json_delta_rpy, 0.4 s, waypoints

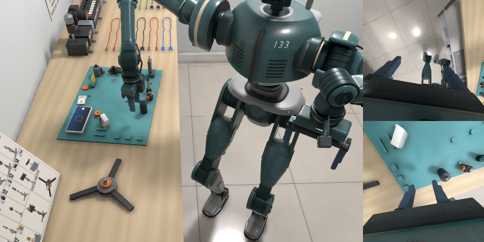R 260 -410 113, 0 1 -100, -95 -31 -1, 44. L 387 253 373, 0 0 -100, 0 -100 0, 110. Base. Camera 1003 269 1025, -59 -37 -71, -53 85 0

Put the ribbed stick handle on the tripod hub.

{"right": {"position": {"x": -61.2, "y": -19.7, "z": -6.0}, "rotation": {"roll": 0.5, "pitch": 0.0, "yaw": 8.4}}, "left": {"position": {"x": -0.2, "y": -0.2, "z": -0.5}}, "base": {"forward": -0.6, "left": -0.1, "turn_left": 0.0}}
